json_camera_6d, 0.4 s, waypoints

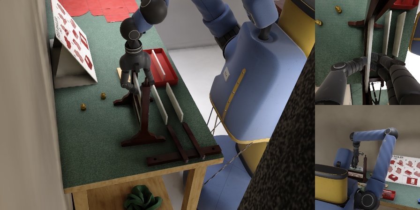R -73 -56 1307, 4 72 69, 97 -18 13, 2, tips 0 -10 176, 15 14 178, -15 14 178. Base. Camera 1010, 6 -74 -67
{"arm": {"position": [-0.073, -0.056, 1.307], "rotation": [-0.220, -0.668, 0.711, 0.975, -0.182, 0.130], "gripper": 0.002, "thumb": [0.000, -0.010, 0.176], "index": [0.015, 0.014, 0.178], "middle": [-0.015, 0.014, 0.178]}, "base": [0.000, 0.000, 0.000]}

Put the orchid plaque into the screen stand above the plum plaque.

{"arm": {"position": [-0.074, -0.042, 1.321], "rotation": [-0.220, -0.666, 0.713, 0.975, -0.182, 0.131], "gripper": 0.000, "thumb": [0.000, 0.013, 0.164], "index": [0.015, -0.007, 0.168], "middle": [-0.015, -0.007, 0.168]}, "base": [0.000, 0.000, 0.000]}
